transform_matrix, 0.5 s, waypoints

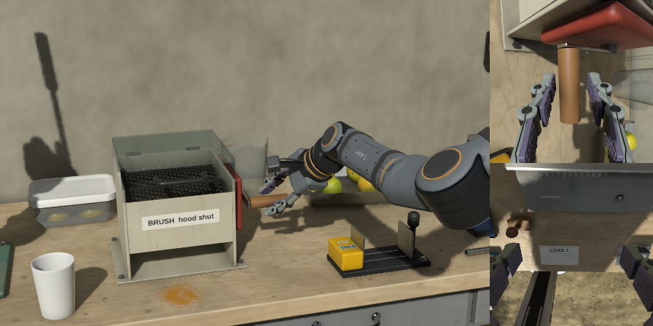R 640 -216 241, 0 0 -100, 0 -100 0, 106. L 566 575 134, 64 40 -66, 72 0 70, 37. Camera -664 943 645, 92 -24 -32, -25 -97 -1
right matrix: 1.000 0.000 -0.002 0.640 0.000 -1.000 -0.001 -0.216 -0.002 0.001 -1.000 0.241; gripper: 0.106
left matrix: -0.279 0.718 0.637 0.566 0.914 -0.004 0.405 0.575 0.293 0.696 -0.656 0.134; gripper: 0.037

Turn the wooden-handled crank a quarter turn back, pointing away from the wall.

right matrix: 1.000 0.000 -0.001 0.641 0.000 -1.000 0.000 -0.215 -0.001 0.000 -1.000 0.241
left matrix: -0.303 0.751 0.586 0.550 0.887 -0.002 0.462 0.556 0.348 0.660 -0.666 0.148; gripper: 0.106
